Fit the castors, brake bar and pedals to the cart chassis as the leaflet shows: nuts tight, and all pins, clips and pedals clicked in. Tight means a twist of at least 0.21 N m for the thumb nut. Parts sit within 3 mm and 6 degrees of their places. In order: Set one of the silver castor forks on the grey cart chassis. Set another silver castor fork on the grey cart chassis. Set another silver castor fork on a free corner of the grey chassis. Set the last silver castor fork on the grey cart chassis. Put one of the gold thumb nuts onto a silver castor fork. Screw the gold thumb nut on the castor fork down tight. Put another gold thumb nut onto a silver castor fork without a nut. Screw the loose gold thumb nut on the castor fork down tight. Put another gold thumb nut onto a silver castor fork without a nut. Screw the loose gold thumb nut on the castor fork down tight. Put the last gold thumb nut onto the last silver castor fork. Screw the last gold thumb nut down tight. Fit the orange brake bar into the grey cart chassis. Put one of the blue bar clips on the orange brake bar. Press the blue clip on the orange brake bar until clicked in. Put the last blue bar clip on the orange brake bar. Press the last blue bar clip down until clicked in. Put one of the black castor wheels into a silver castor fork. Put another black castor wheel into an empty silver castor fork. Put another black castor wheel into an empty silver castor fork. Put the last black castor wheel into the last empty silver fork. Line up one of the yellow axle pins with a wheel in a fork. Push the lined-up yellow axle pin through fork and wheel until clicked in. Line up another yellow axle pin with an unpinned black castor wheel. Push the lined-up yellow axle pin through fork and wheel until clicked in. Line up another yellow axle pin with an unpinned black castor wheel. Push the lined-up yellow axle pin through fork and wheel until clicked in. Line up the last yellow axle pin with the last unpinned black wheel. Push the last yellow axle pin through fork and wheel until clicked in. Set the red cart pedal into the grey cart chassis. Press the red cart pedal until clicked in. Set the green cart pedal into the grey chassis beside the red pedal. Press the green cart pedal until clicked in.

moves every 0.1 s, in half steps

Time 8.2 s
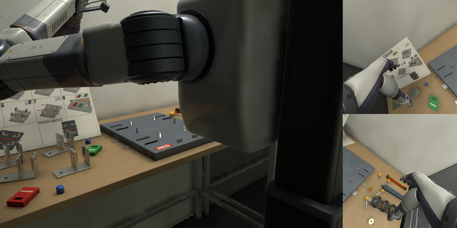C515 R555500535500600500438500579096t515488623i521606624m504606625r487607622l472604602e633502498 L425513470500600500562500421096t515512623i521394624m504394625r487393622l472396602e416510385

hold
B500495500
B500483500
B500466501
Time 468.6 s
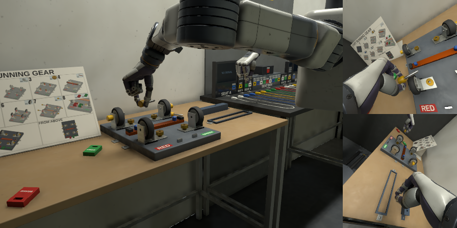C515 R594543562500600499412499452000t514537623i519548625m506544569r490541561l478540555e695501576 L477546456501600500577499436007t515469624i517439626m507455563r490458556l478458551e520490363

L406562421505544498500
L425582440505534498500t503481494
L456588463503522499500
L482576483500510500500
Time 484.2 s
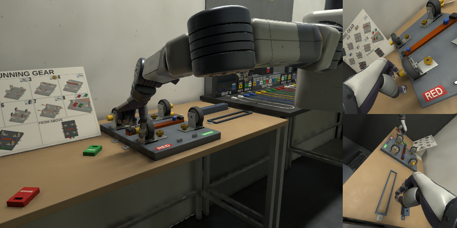C515 R593543562500600500412500452000t514537624i519549625m506544569r490541561l478540555e695501576 L476566448500600500563500423017t515476624i515432626m506457573r490460566l479461560e524500355

Ri500502500 L498496499i501503500
Ri500502500 L483490484
Ri500502500 L491460479500510500500i501503499
Ri500502500 L516422483500518500500i500500499
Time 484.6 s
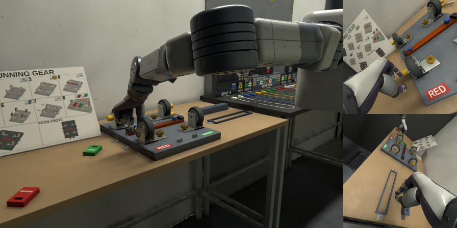C515 R594544563500600499412500452000t514537624i519549625m506544569r490541561l478540555e695501576 L475564446500600500562500421014t515475624i516434625m506457574r490460566l479461560e525500354

Ri500502500 L554406488500534500500i500498500
Ri500502500 L584418486500548500500i499498501
Ri500502500 L606440484498560499500
Ri500502500 L613454483498566499500i499499500
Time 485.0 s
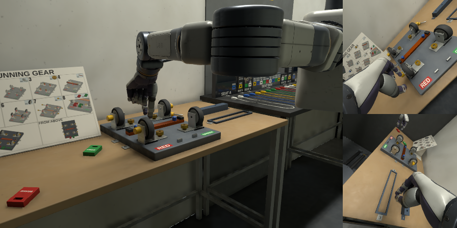C515 R594543562500600499412500452000t514537624i519549625m506544569r490541561l478540555e695501576 L489548443499600500537500407015t515474624i515432626m506457574r490460566l479461560e532500347

Ri500502500 L611470482498566499500
Ri500502500 L603480485501560498500
Ri500502500 L584490488501548498500
L558498492499534497500
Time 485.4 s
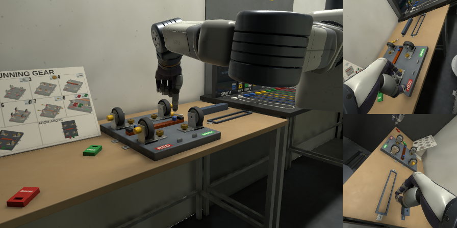C515 R594543562500600499412500452000t514537624i519549625m506544569r490541561l478540555e695501576 L508543440499600500498500400015t515474624i515432625m506457574r490460566l479461560e538502342

L530504495499518497500
L513504498
hold
L500500500
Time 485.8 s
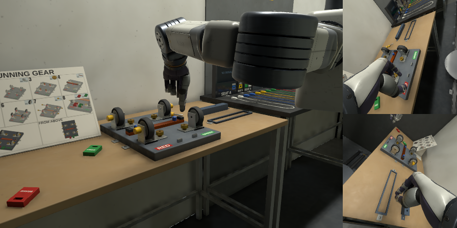C515 R594543562500600499412500452000t514537624i519549625m506544569r490541561l478540555e695501576 L512543439500600500490500401015t515474624i515432625m506457574r490460566l479461560e539502341

hold
B500500502
B500500512
Rt500504499 B500499528
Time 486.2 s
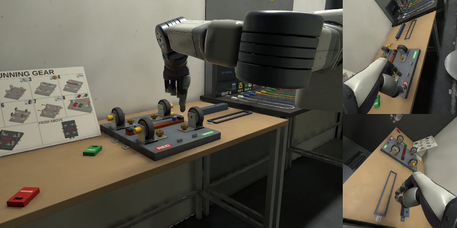C515 R591543562500600499413499450000t514537624i519549625m506544569r490541561l478540555e693501577 L513543437500600500492500400015t515474624i515432625m506457574r490460566l479461560e540502340

B500499546
B499499559
B499499566
B500498569
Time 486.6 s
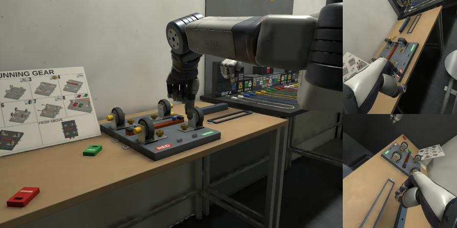C515 R572543552500600500423500436000t514538624i519549625m506544569r490541561l478540555e672501584 L516543416500600500509500400015t515474624i515432625m506457574r490460566l479461560e558502326

B500499565
B499499556
B499499542
B500499525
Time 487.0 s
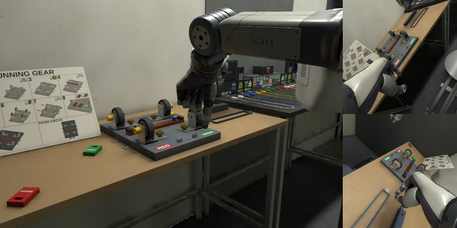C515 R557543542500600500433500425000t514538624i519549625m506544569r490541561l478540555e649501589 L522543399500600500524500403015t515474624i515432625m506457574r490460566l479461560e579502315

hold
hold
Ri500502500
Ri500502500
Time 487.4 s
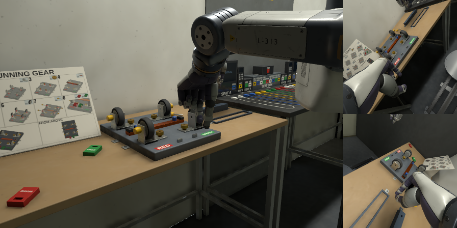C515 R557543542500600499434500425000t514538624i519549625m506544569r490541561l478540555e647501589 L522543399500600500524500403015t515474624i515432625m506457574r490460566l479461560e581502315

Ri500502500
hold
hold
R482502508500496500500t501502499i500503500
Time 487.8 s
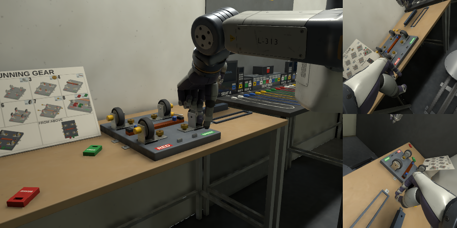C515 R557543542500600499434500425000t514538624i519549625m506544569r490541561l478540555e647501589 L522543398500600500524500403015t515474624i515432625m506457574r490460566l479461560e581502315

R462508516500492500500t500494500i499511502m500499502r500500502l501500501
R429526530500486500500t500484500i498522502m500499505l501499503
R405544542500480500500t500481500i497526501m500500505
R388560549500478500500t500487500i498518499r500500502l500499503
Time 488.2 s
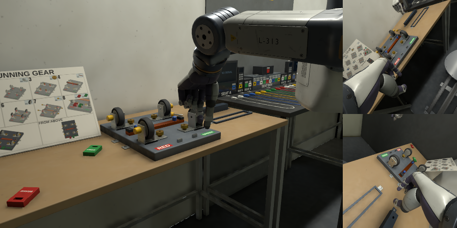C515 R542549548500600499442500418019t514522624i517570627m506544573r490541563l479539558e635495590 L523543398500600500525500403015t515474624i515432625m506457574r490460566l479461560e581502315

R382566551502476501500i498508499r500500502e367476486
R384568552502476501500t500499500i499501499r500500502e361490476
R384570552502476501500t500501500e359508466 L500500500
R388572549502478501500i500499499e361536458
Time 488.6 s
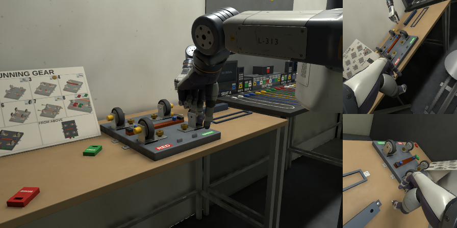C515 R520563558501600499456500410024t514520624i515573626m506544574r490541565l478539560e609493586 L523543398500600500524500403015t515474624i515432625m506457574r490460566l479461560e581502315

R393570547502478501500i500499500e371560449
R417558537501484503500
R443542526501488503500t501501500
R471522516i500499500
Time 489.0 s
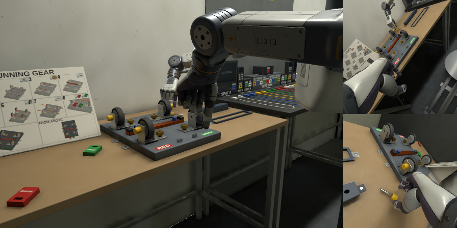C515 R505573564500600499466499406022t515521624i515573626m506544574r490541565l478539560e588503577 L522543399500600500524500403015t515474624i515432625m506457574r490460566l479461560e580502315

R486510509t501502501
Rt500501501
hold
hold
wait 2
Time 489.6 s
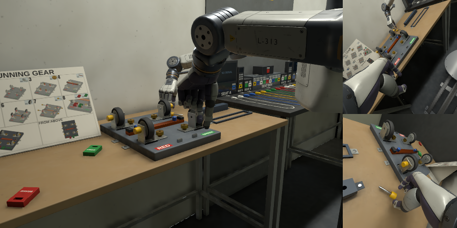C515 R504574565500600500466500406021t515522625i515572626m506544574r490541565l478539560e585505575 L522543398500600500525500403015t515474624i515432625m506457574r490460566l479461560e580502315

hold
hold
R502500501
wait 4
Lt500504501i500495501m500500504
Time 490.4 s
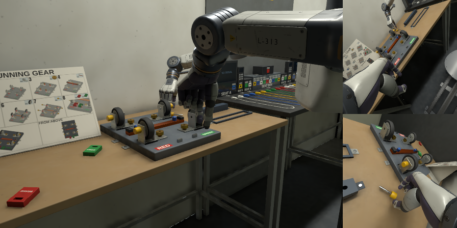C515 R504574565500600500466500406021t515522625i515572626m506544574r490541565l478539560e585505575 L522543398500600500525500403015t515474624i515432625m506457574r490460566l479461560e580502315

Lt499514502i500483502m499496521
Lt500525501i503475501m499475542
Lt500530498i507471498m500451545
Lt501525496i505481497m501443529
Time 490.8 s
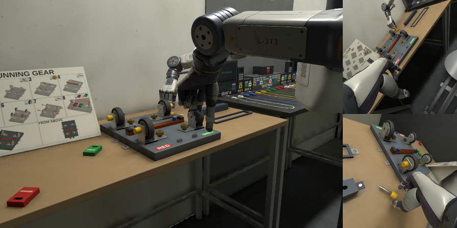C515 R504574565500600500466500406021t515522625i515572626m506544574r490541565l478539560e585505575 L522543398500600500525500403061t515497626i518407627m505435616r490460566l479461560e580502315

Lt500515497i506488498m501465510
Li503495499m501480501
hold
Lm500495499
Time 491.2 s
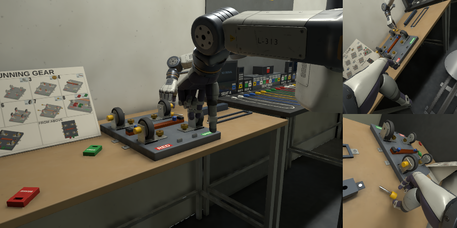C515 R504574565500600500466500406021t515522625i515572626m506544574r490541565l478539560e585505575 L522543398500600500525500403096t515512623i524394624m506395626r490460566l479461560e580502315

hold
R500502500
R498510499
R496522495
